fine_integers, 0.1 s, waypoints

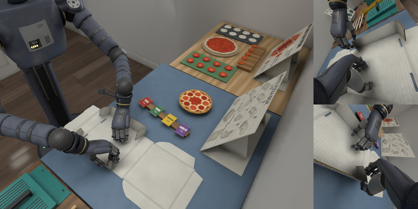R 709 -132 54, 34 -5 -94, 16 99 0, 27, tips 16 30 122, 20 70 124, 4 73 124, -12 73 122, -28 75 109. L 621 11 17, 1 0 -100, -54 84 0, 47, tips 15 -16 124, 21 -79 125, 4 -78 125, -12 -78 122, -28 -80 109. Base. Camera 1118 -333 821, -44 54 -72, 75 66 3
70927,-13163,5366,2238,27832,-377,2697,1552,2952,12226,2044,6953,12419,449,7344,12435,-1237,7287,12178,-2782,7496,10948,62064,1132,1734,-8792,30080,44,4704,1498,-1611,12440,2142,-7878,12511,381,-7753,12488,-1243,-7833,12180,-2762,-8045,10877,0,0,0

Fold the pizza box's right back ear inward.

70595,-13559,5206,1872,28065,-266,0,1866,5438,11277,2047,5459,12044,448,6544,12273,-1238,6941,12180,-2777,7250,10946,62161,1200,870,-8775,30096,53,4707,1474,-1644,12497,2163,-8031,12601,392,-7673,12489,-1240,-7868,12184,-2740,-7991,10915,-17,-1,-5
